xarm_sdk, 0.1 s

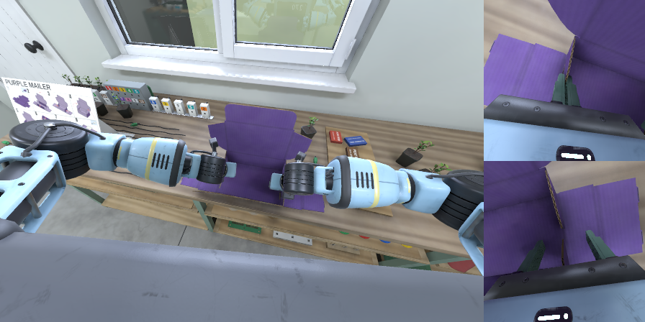R 464 -121 40, 41 -4 -91, -10 -99 0, 80. L 527 108 43, 59 -1 -81, -2 -100 0, 2. Base. Head 5 52. Camera 160 6 562, 62 5 -78, 9 -100 0
right.set_servo_cartesian([463.8, -121.3, 39.7, 179.8, -24.4, -5.7])
right.set_gripper_position(615)
left.set_servo_cartesian([526.5, 107.6, 42.6, -179.8, -36.3, -1.1])
left.set_gripper_position(15)
base.move(0.0, 0.0, 0.0)
head.move(4.9, 51.6)

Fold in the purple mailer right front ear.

right.set_servo_cartesian([450.9, -117.0, 27.0, 179.5, -25.5, -7.4])
right.set_gripper_position(460)
left.set_servo_cartesian([526.9, 108.3, 40.6, -179.7, -36.2, -1.0])
left.set_gripper_position(0)
base.move(0.1, -0.1, 0.0)
